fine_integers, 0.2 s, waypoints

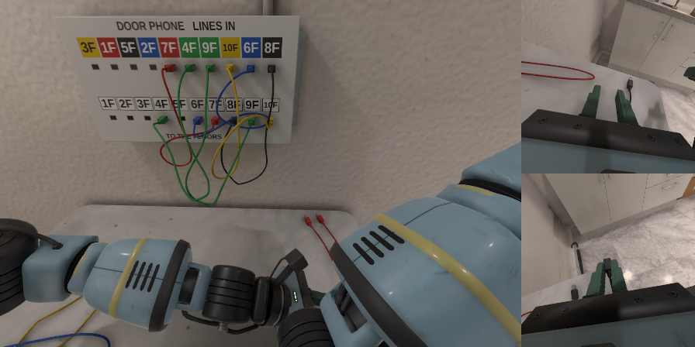R 290 -212 834, -15 -80 -58, -98 18 1, 12. L 447 -131 793, 9 -90 -42, -99 -11 1, 28. Base. Head 2 31. Camera 241 4 1207, 86 3 -51, 3 -100 0
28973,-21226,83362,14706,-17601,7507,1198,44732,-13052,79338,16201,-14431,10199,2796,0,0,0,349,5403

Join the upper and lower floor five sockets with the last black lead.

26486,-21566,85392,13904,-18356,6611,0,41521,-14592,79794,16266,-15030,9681,2796,3,-1,0,349,5400
